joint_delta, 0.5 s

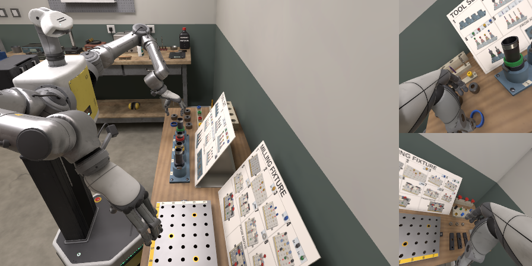R joints 46 133 -61 108 -81 43 -141, 412 -617 295, 0 0 -100, 81 -59 0, 104, tips 9 -10 133, 25 112 135, 7 113 135, -11 113 131. L joints 89 77 -102 132 -136 59 -87, 495 249 90, 0 0 -100, -100 0 0, 64, tips 12 -11 134, 25 -91 136, 7 -91 136, -11 -91 131. Torso joints 687. Base. Camera 524 -953 735, 8 83 -55, 100 -10 0

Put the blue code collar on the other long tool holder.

R500500500500499500501500 L443500485497422486527501t500500500i500501500m500500500r500500500 B500500500
